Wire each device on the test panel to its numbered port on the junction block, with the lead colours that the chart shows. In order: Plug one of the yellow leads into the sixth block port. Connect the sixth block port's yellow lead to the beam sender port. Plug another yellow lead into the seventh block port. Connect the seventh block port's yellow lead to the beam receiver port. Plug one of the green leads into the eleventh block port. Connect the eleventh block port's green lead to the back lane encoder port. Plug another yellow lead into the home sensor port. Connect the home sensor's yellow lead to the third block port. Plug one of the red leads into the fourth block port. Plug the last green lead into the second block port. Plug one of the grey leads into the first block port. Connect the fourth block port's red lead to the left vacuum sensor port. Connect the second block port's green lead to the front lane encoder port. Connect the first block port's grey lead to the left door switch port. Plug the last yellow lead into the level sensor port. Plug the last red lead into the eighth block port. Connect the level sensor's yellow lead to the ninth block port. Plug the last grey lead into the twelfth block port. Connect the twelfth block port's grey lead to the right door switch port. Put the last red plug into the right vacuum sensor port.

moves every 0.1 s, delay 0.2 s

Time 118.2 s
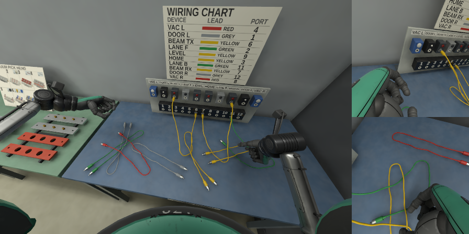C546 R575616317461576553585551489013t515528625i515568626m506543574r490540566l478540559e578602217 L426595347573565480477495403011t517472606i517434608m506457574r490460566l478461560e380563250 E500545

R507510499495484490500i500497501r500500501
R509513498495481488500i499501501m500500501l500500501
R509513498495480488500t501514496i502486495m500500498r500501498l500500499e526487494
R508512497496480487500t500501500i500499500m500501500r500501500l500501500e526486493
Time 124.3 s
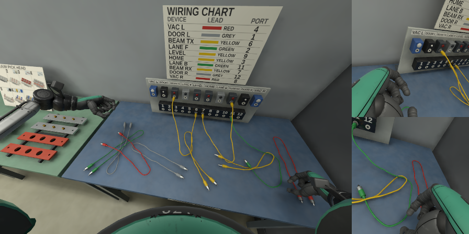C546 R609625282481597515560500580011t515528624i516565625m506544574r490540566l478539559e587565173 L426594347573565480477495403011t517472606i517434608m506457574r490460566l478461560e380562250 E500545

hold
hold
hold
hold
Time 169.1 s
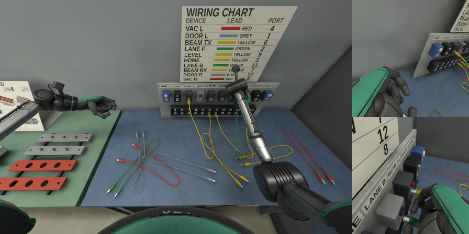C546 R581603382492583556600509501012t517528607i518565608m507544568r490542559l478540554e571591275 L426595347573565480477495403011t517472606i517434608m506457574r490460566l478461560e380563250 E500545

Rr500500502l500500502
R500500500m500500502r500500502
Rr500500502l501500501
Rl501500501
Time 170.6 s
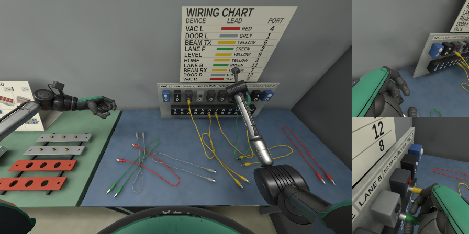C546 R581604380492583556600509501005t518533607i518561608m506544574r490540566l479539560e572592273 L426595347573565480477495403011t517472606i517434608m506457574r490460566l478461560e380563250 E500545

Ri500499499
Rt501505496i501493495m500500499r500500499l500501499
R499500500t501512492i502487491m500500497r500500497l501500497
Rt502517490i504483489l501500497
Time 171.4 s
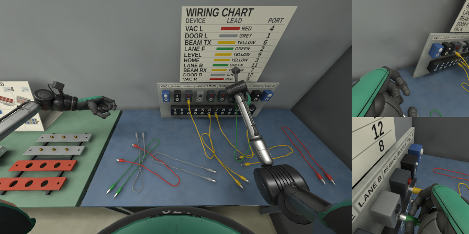C546 R580604380492583556600509501002t517534606i518557608m506544570r490540562l479540555e571592273 L426595347573565480477495403011t517472606i517434608m506457574r490460566l478461560e380563250 E500545

Ri503485491m500500497r500500497l500500498
Rt503517490i504483490m500500497l500501498
Rt502515491i503485491m500500497r499501498l500501498
Rt502514492i503486492m500500497
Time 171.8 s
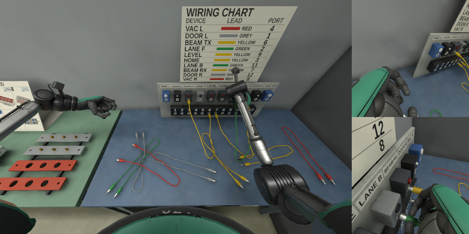C546 R580604380492583556600509501002t517534607i519557608m506544566r491540558l479540553e571592273 L426595347573565480477495403011t517472606i517434608m506457574r490460566l478461560e380563250 E500545

R500498501t502509495i502491495r500501499l500501499
R500496502t502510494i502489494m500501498r500501499
R500494505t502509495i502491495l500501499
R500495507t502510495i502489494r500501499
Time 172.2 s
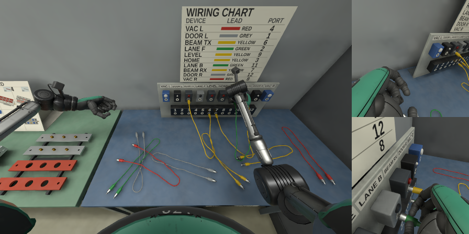C546 R581604380492583556600509501002t517534607i518557609m506544563r490541557l478541551e571592274 L426595347573565480477495403011t517472606i517434608m506457574r490460566l478461560e380563250 E500545

R499497509t502512493i503487492r500502499
R499498511t502514492i503486491
R499498510t503516491i504484489
Rt504517490i504482488
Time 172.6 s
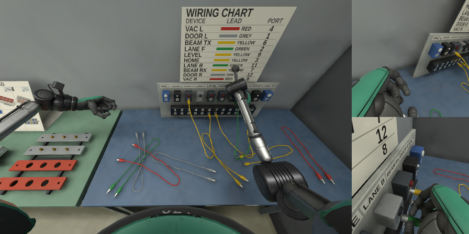C546 R581603382492583555600509500003t517534606i518558609m506545562r490543555l478542550e571591276 L426594348573565480477495403011t517472606i517434608m506457574r490460566l478461560e380563251 E500545

R499498503t504518489i504481487
R500499497
R500499496
hold
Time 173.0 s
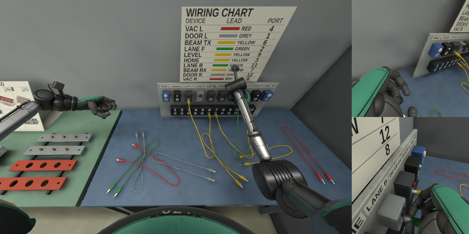C546 R581603382492583556600509501002t517534607i519557609m506545562r490543555l478542550e571591275 L426595347573565480477495403011t517472606i517434608m506457574r490460566l478461560e380563250 E500545

hold
Rt503517491i504483488
Rt501509496i501491495
Rt499500500i501500500
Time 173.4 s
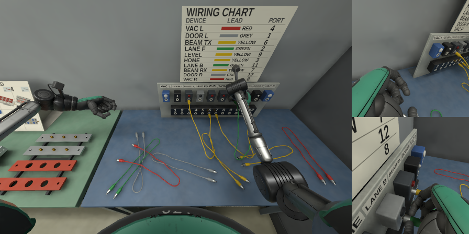C546 R581603382492583556600509501002t518534607i518557609m506545562r490543555l478542550e571591275 L426595347573565479477495403011t517472606i517434608m506457574r490460566l478461560e380563250 E500545

Rt500499500i501501500
Rt500498500i501502500
Rt500497500i500503500
Rt500495501i499506500m500499502r500499502l500499501
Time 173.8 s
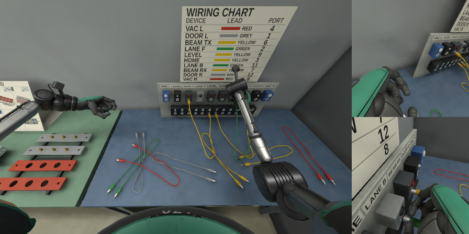C546 R581603381492583556600509501004t518533607i519558609m506545562r490543555l478542550e571591275 L426595347573565480477495403011t517472606i517434608m506457574r490460566l478461560e380563250 E500545

Rt500495501i499507499m500499507r500498504l500499503
Rt500498499i499505499m500499509r500498507l501498506
Ri499502499m500499507r500500505l500499504
Rm500500505r500500503
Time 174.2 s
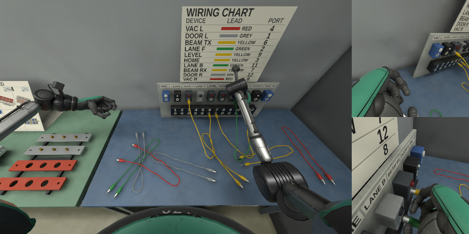C546 R581603381492583556600509501012t518528607i518565608m506544569r490541560l478540554e571591275 L426595347573565480477495403011t517472606i517434608m506457574r490460566l478461560e380563250 E500545

Rr500500502l500500502
R501500501
Rm500500501r500500502
Rl500500502
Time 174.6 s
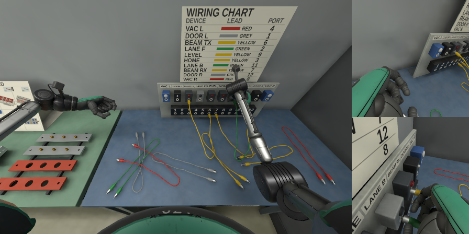C546 R581603382492583556600509501011t518529606i517566608m506543573r490541564l478540557e571591275 L426595347573565480477495403011t517472606i517434608m506457574r490460566l478461560e380563250 E500545

R500500500r500500502
Rr500499501l501500501
R500500500l501499501
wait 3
R499504496
R499507493t499503500i500497500e504504493
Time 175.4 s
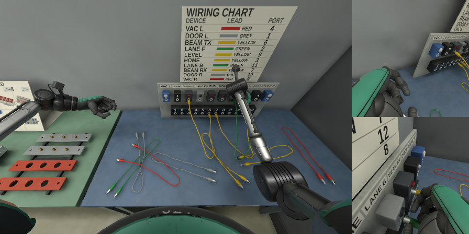C546 R581603382492583556600509501011t518529606i517566608m506543574r490540566l479539560e571591275 L426595347573565480477495403011t517472606i517434608m506457574r490460566l478461560e380563250 E500545

R499506495t500505500i501495500
R500502498i501495500
Ri500495500
Rt500497500i500495500
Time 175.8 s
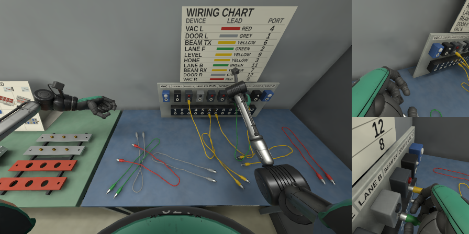C546 R581605380492583556600509501005t518532606i518562608m506543574r490540566l479539560e572592273 L426595347573565480477495403011t517472606i517434608m506457574r490460566l478461560e380563250 E500545

Ri501495500
Rt500501499i501497498
Rt501510496i502492494m500500498r500500498l500501498
Rt502517492i503486490m500500497r500500497l501500497
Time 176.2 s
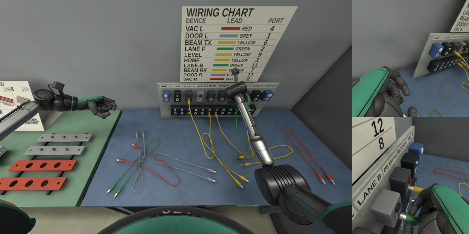C546 R581605380492583556600509501005t518531606i519557608m506543574r490540566l479539560e572592273 L426595347573565480477495403011t517472606i517434608m506457574r490460566l478461560e380563250 E500545

Rt502517491i503485490m500500497l501500497
Rt502517491i503484490m500500497r500500497l501500497
Rm500500497r500500497
Rm500500497l500500498
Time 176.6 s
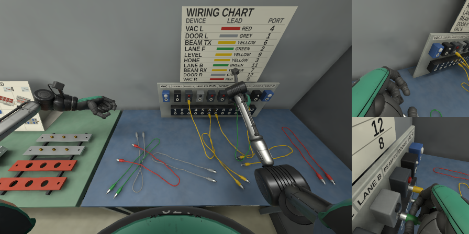C546 R581605380492583556600509501001t518534605i519557607m506543570r491540562l479539556e572592273 L426595347573565480477495403011t517472606i517434608m506457574r490460566l478461560e380563250 E500545

Ri503483489m500500497r499500497l500500498
hold
Rm500500497r500501497l500501498
hold
hold
